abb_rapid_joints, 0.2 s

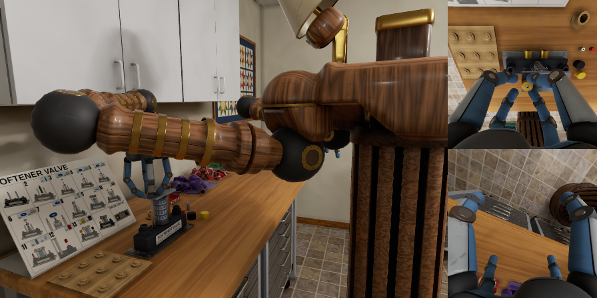R joints 15 101 82 117 76 92 -29, 247 -723 1133, 0 0 -100, 24 97 0, 195, tips 0 -110 179, 109 0 179, 0 109 179, -109 0 179. L joints 54 101 -80 121 -76 92 29, 569 201 1136, 0 -1 -100, 78 -63 1, 33, tips 0 27 179, 26 0 179, 1 -26 178, -29 4 179. Torso joints 319. Base. Camera -105 876 1411, 50 -85 -15, -87 -50 -3
T_ROB_R: MoveAbsJ [14.8,101.4,81.6,116.8,76.0,92.3,-28.6], vmax, fine, tool0;
T_ROB_R: g_MoveTo 195.4;
T_ROB_R: Set_thumb [0.0,-109.6,178.9];
T_ROB_R: Set_index [109.4,0.0,179.0];
T_ROB_R: Set_middle [0.0,109.4,179.0];
T_ROB_R: Set_ring [-109.4,0.0,179.0];
T_ROB_L: MoveAbsJ [54.0,100.8,-79.8,120.6,-75.7,92.5,28.8], vmax, fine, tool0;
T_ROB_L: g_MoveTo 32.5;
T_ROB_L: Set_thumb [0.0,26.6,178.6];
T_ROB_L: Set_index [26.1,0.2,178.6];
T_ROB_L: Set_middle [0.6,-25.5,178.3];
T_ROB_L: Set_ring [-29.5,3.6,179.5];
Set_torso [318.7];
Set_base [0.0,0.0,0.0];

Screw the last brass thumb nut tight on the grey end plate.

T_ROB_R: MoveAbsJ [14.7,101.4,81.6,116.8,76.1,92.3,-28.5], vmax, fine, tool0;
T_ROB_L: MoveAbsJ [52.3,101.0,-80.2,120.1,-75.7,92.4,29.6], vmax, fine, tool0;
T_ROB_L: g_MoveTo 33.5;
T_ROB_L: Set_thumb [0.0,26.3,178.5];
T_ROB_L: Set_index [25.2,0.1,178.6];
T_ROB_L: Set_middle [-0.1,-25.4,178.8];
T_ROB_L: Set_ring [-23.5,-2.7,177.8];
Set_base [-0.5,0.6,0.1];
